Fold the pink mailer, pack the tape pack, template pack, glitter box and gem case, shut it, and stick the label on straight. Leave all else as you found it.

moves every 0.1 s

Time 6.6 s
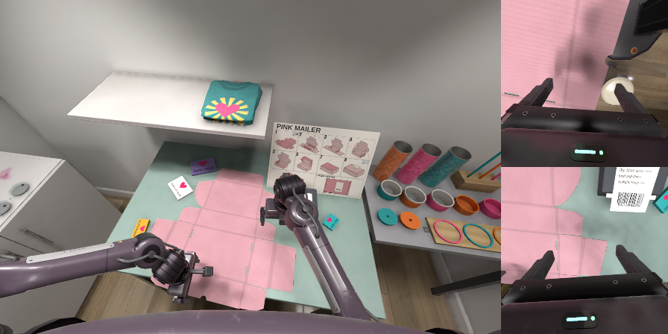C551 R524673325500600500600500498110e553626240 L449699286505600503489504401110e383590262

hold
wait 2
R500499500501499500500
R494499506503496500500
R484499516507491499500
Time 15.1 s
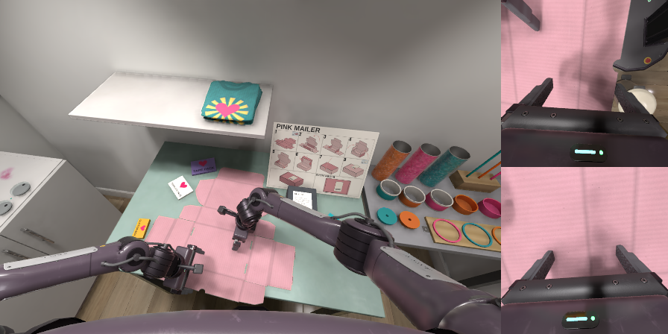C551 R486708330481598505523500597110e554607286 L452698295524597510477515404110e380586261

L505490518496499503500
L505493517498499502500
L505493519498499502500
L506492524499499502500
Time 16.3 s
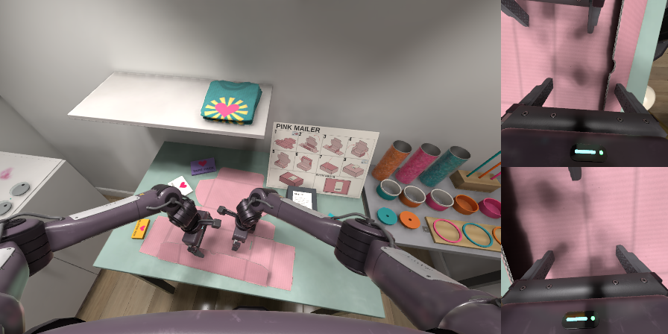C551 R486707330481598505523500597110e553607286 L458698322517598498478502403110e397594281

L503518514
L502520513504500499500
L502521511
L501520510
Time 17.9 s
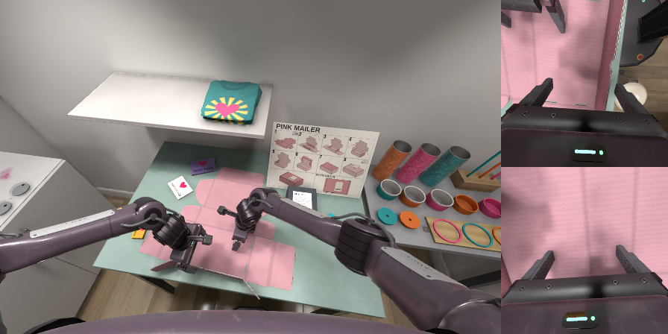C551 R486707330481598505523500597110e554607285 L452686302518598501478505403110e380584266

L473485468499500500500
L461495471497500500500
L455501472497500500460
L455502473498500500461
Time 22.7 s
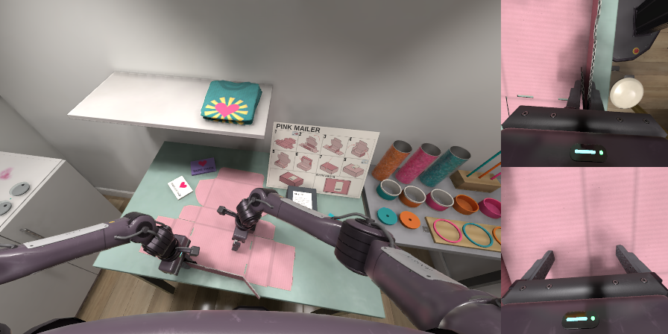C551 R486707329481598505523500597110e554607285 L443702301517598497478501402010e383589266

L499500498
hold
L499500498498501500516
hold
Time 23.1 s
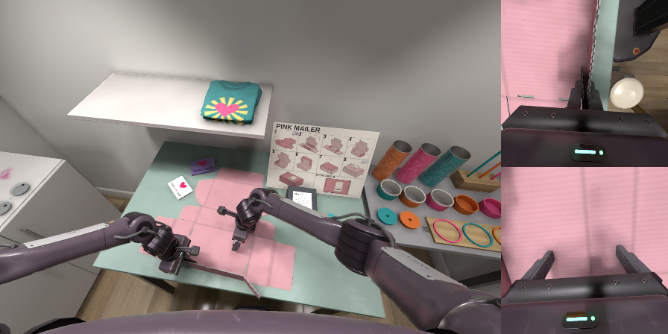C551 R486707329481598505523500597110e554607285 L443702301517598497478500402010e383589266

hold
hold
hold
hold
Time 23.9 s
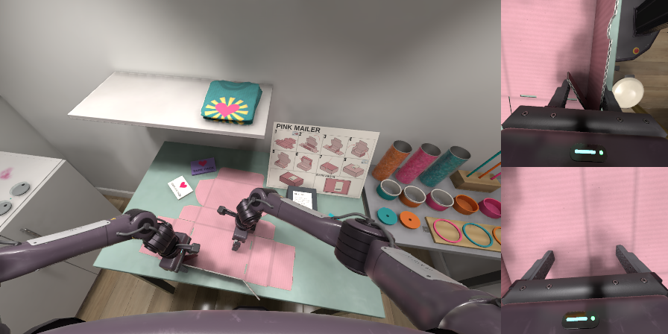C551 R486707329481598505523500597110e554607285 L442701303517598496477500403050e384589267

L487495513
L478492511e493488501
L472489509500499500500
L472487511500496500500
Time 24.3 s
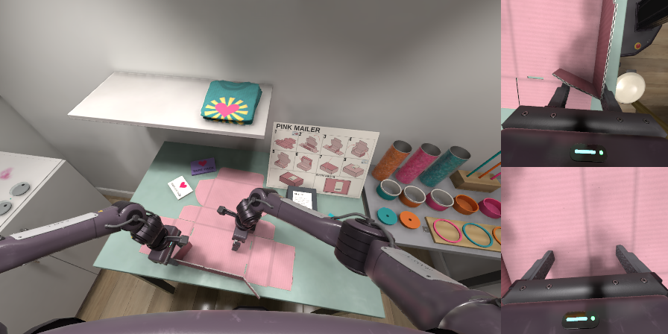C551 R486707329481598505523500597110e554607285 L433697307517598496479500402050e381585267

L476486514499491501500
L483485517499486501500
L491485518499483501500
L495487518499482501500
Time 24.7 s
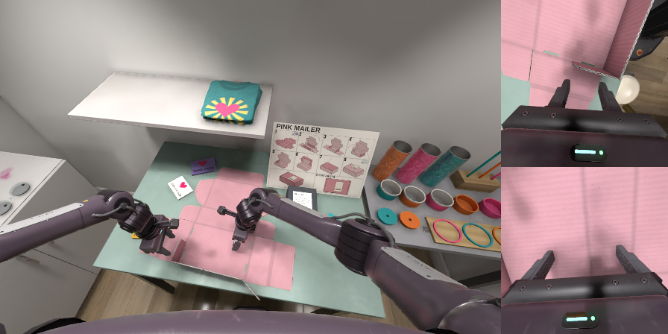C551 R486707329481598505523500597110e554607285 L426691315516599499501498400050e379581266

L495488518499482501500
L496491518499482501500
L498493518499482501500
L499496519499482501500
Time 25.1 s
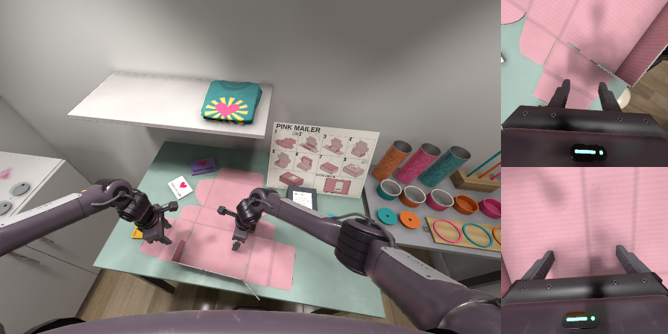C551 R486707329481598505523500597110e554607285 L424687323515599502528497404050e380581267

L499498519499482501500
L501500519499482500500
L501502519499482500500
L502504518499482500500
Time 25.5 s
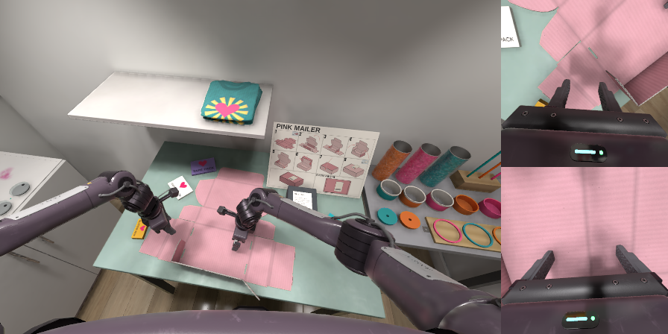C551 R486707329481598505523500597110e554607285 L424688331514599504554496416050e383584270

L502505519499482500500
L502505519499483500500
L503505519499483500500
L503506518499482500500
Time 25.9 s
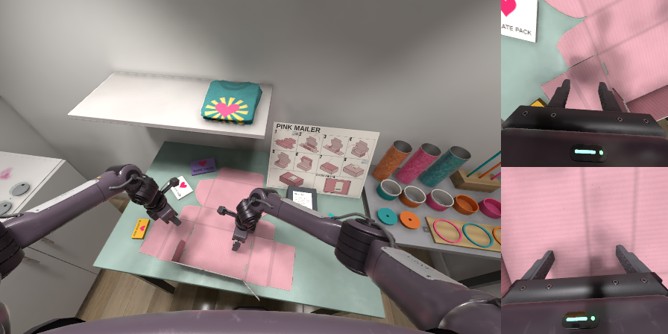C551 R486707329481598505523500597110e554607285 L425690339513599506574494433050e388588275

L502506518499482500500
L502505519499482500500
L502506519498482501500
L502511519497483502500
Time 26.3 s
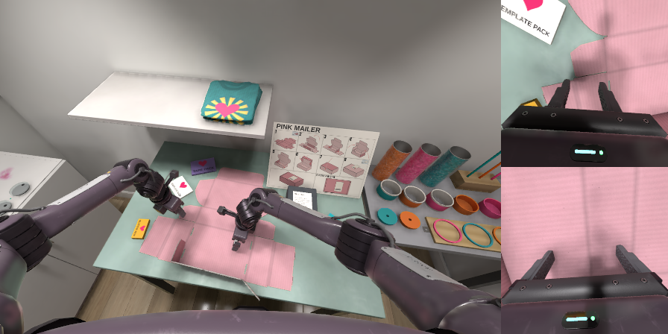C551 R486707329481598505523500597110e554607285 L426693348511599506590493456050e394591280

L502516517495485502500
L502519510493491502500
L501519504493497503500
L500512500
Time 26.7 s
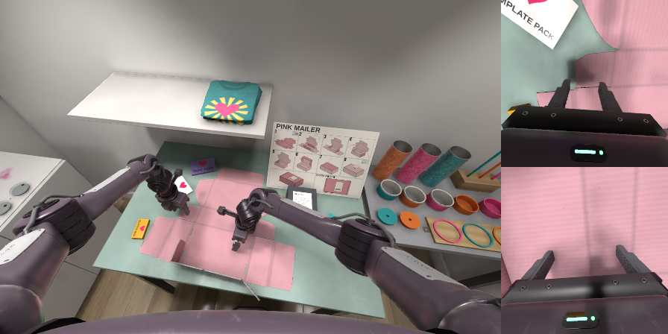C551 R486707329481598505523500597110e554607285 L427701351507600498594493467050e408594289

L499504499498500501500
L498500499
hold
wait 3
L500500499
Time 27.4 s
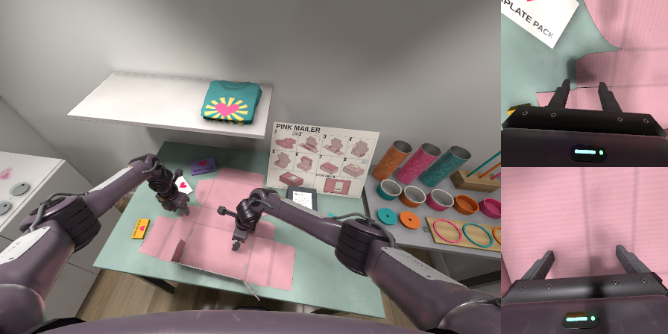C551 R486707329481598505523500597110e554607285 L426701351506600497594493468050e410594290

hold
hold
hold
L500510500
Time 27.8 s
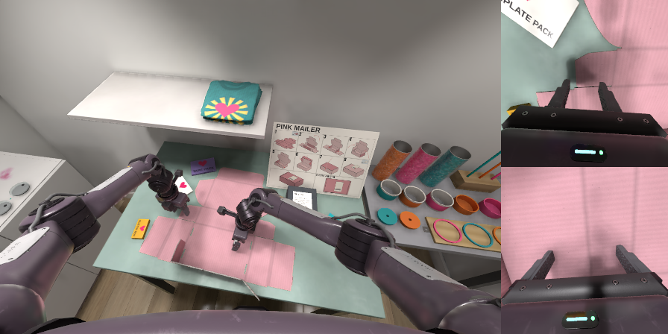C551 R486707329481598505523500597110e554607285 L426701351507600497594493468050e410594290

L501519501
L502519501
L502513501
L504507498
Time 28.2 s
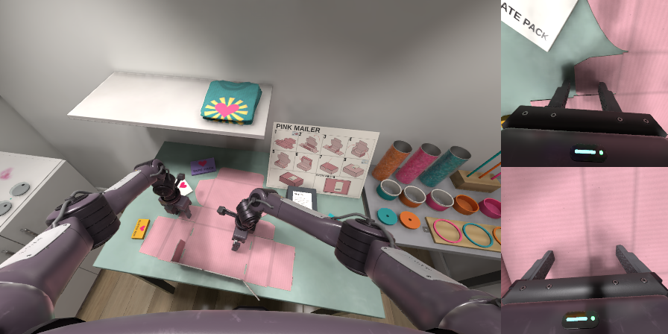C551 R486707330480598505523500597110e553607285 L426708352505600497595494468051e418596293

L509504497
L512504496
L515503495
L514503495
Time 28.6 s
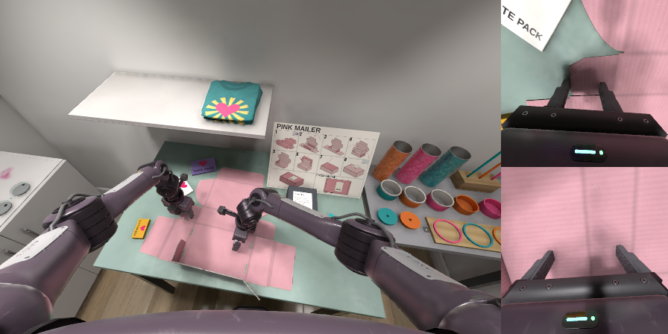C551 R486707330481598505523500597110e554607285 L429708351504600498595495468052e418597292

hold
hold
L508503497503501496500
L508501497507501495500e475502486
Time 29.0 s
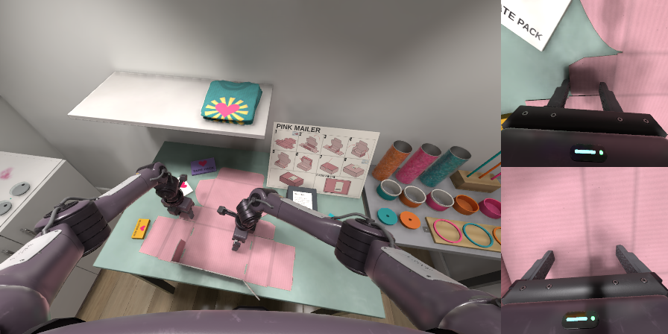C551 R486707329481598505523500597110e554607285 L429708351505600502595495468052e414597290

L508500497508501495500e475501483
L509499497508500495500
L509499498512499494500
L509498498514497493500
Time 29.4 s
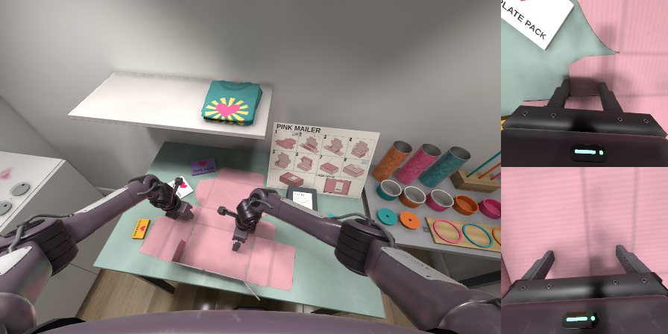C551 R486708329481598505523500597110e554607285 L430707351511598519595495470052e403598281

L510497499508493491500
L510494500502491490500
L512488500500494492500
L514482498500500495500
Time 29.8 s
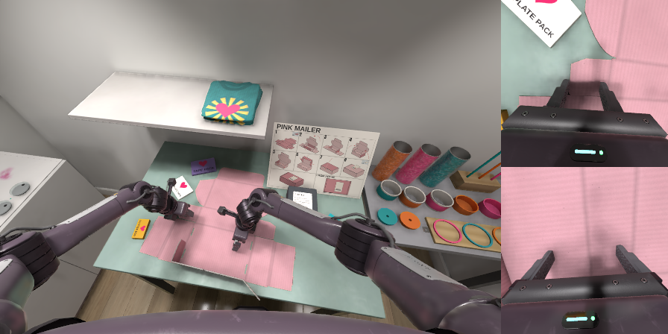C551 R487708329481598504523500597110e555607285 L430704351517595525597488480053e397598274

L518479496501502498507
L521479496502501499500
L526481495502501500500
L529484494501501500500
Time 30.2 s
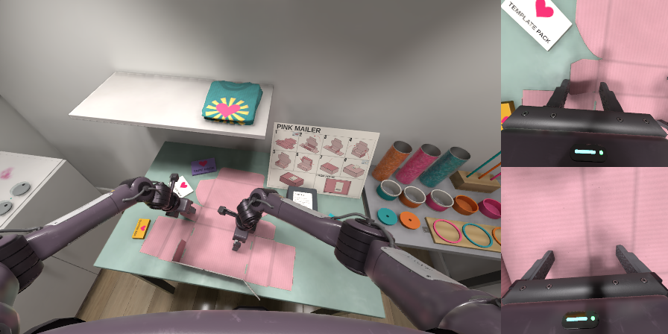C551 R487708330481598505523500597110e555607285 L435694350513595528597493479053e393596272

L533489493
L529494494500500499500
L528497494
L530503492
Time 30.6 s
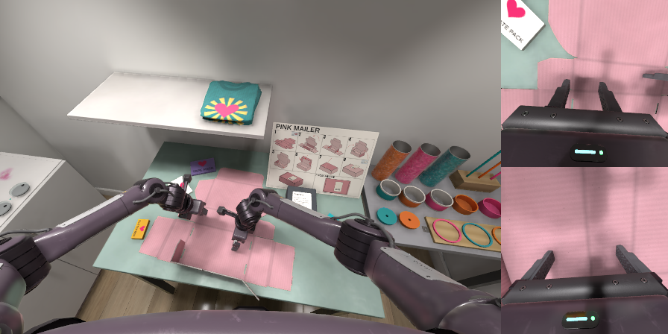C551 R486708329480598505523500597110e554607285 L448692347515595528597491478050e394597272

L530509493e513508506
L528513494
L521517496
L513520496
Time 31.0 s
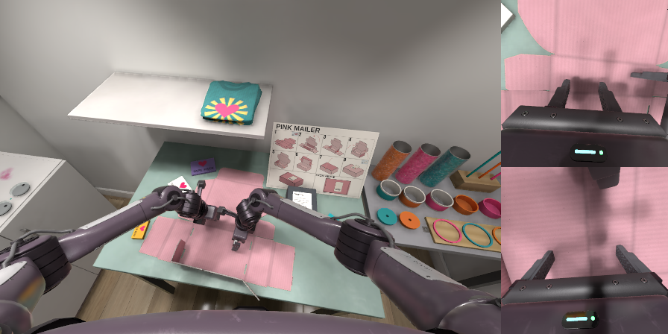C551 R486708329480598505523500597110e553607285 L460700344515595528597491478050e401603274

L505520498
L501517499
L500514500
L500512500
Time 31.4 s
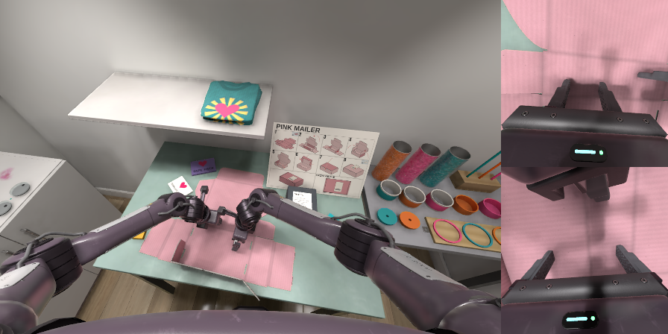C551 R486708329481598505523500597110e554607285 L460706344515595528597491478050e404604274

L500507500
L500500500
L497491501
L493480502
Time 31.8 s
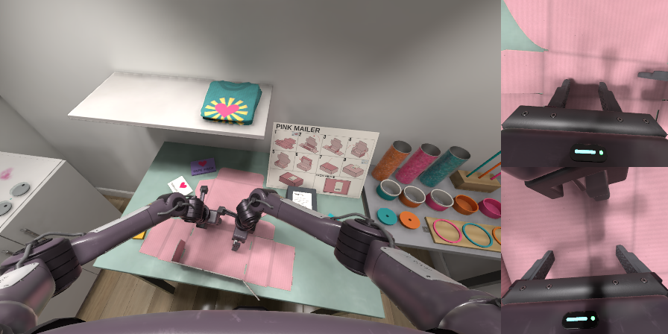C551 R486708329480598505523500597110e553607285 L459704344515595528597491478050e403604274

L484473504
L476473506
L471474508e480483500
L472474507
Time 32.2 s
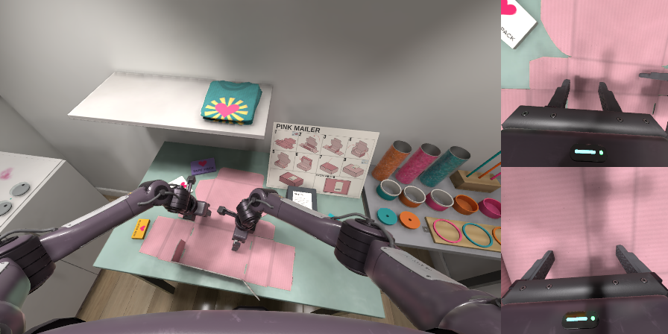C551 R486707329481598505523500597110e554607285 L449691347515595528597491478050e395598273

L480474505
L490476503
L496486501
hold
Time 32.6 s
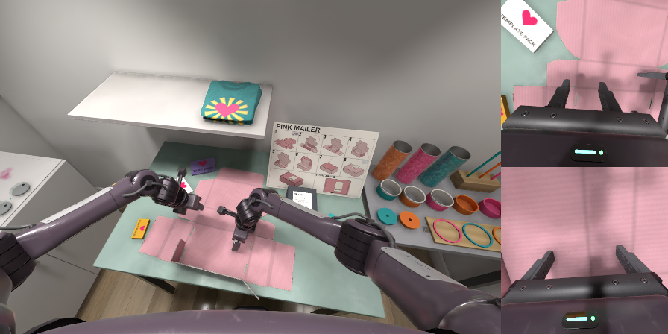C551 R486707329481598505523500597110e554607285 L444683348515595528597491478050e390593272

hold
hold
hold
L491504503499501499500
L481509505497501498500
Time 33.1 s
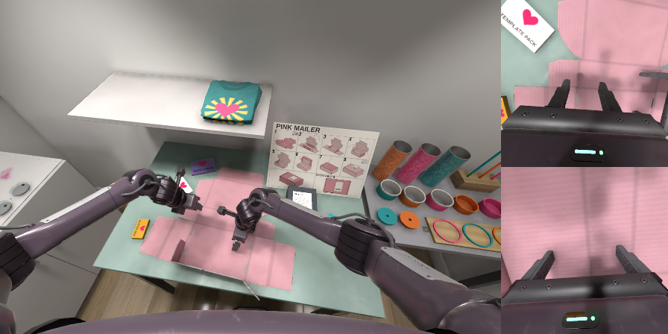C551 R486707329481598505523500597110e554607285 L442685348516595527597490477050e390593272

L472513507496500497500
L469515507496500497500
L471519506495501496500
L478523505494501496500
